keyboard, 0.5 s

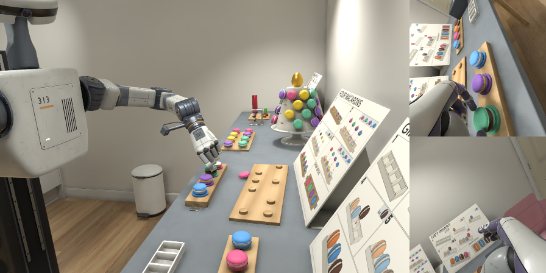R -305 30 313, 78 31 55, 59 -7 -80, 96, tips 15 -12 123, 21 106 124, 4 106 125, -13 107 122, -28 104 102. L 4 337 910, 40 92 4, -10 0 100, 20, tips 16 -21 107, 17 -69 108, 6 -45 63, -10 -43 56, -22 -42 51. Base. Camera 377, -2 24 97, 100 7 0

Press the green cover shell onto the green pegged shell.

L> f3 s1 x15
